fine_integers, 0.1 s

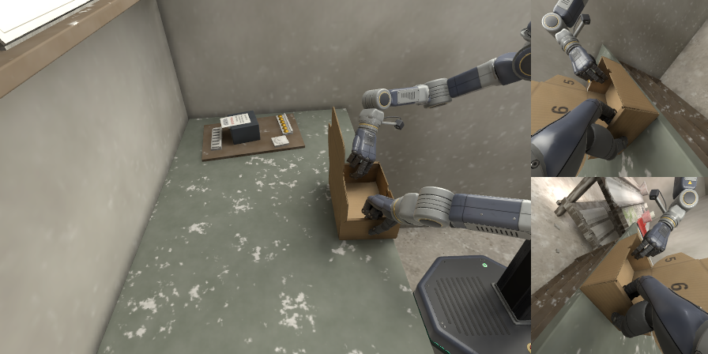R 576 -119 893, 42 2 -91, 0 100 2, 5, tips 15 38 123, 24 58 125, 6 59 124, -10 43 56, -22 42 51. L 575 118 894, 42 -2 -91, 1 100 -2, 5, tips 15 -37 124, 23 -57 125, 6 -57 125, -10 -43 56, -22 -42 51. Base. Camera 793 697 1575, 7 -77 -64, -100 -2 -9
57631,-11947,89287,25,27040,236,530,1541,3820,12290,2379,5848,12504,591,5852,12438,-984,4329,5602,-2191,4157,5126,57526,11771,89412,50,27079,-239,499,1467,-3711,12357,2345,-5691,12488,582,-5728,12472,-978,-4326,5561,-2205,-4168,5055,0,0,0

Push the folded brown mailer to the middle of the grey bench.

57559,-11885,89279,28,27034,226,0,1641,5120,11790,2179,5048,12204,591,5152,12137,-1000,4316,5641,-2151,4162,5111,57502,11951,89162,40,27086,-215,0,1567,-4411,12157,2245,-5291,12388,539,-5227,12257,-988,-4349,5547,-2157,-4126,5125,470,-370,65
